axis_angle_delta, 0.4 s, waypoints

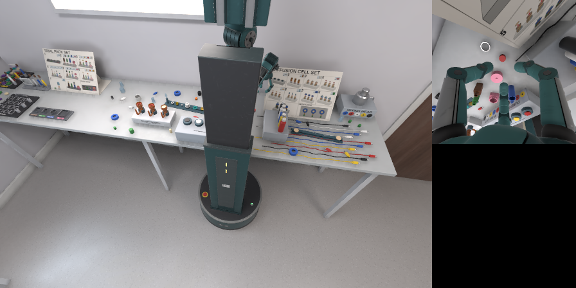R 342 -121 174, 0 1 -100, -97 -24 0, 44, tips 0 -31 152, 26 15 153, -26 15 152. Base. Camera -757 -111 986, 60 17 -79, 23 -97 -3

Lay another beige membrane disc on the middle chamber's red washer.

position: -2.5 -12.0 1.0; rotation: -0.02 0.01 -1.00 25.7; index: 0.0 0.0 0.0; middle: 0.0 0.0 0.0
base: 0.0 0.0 0.0
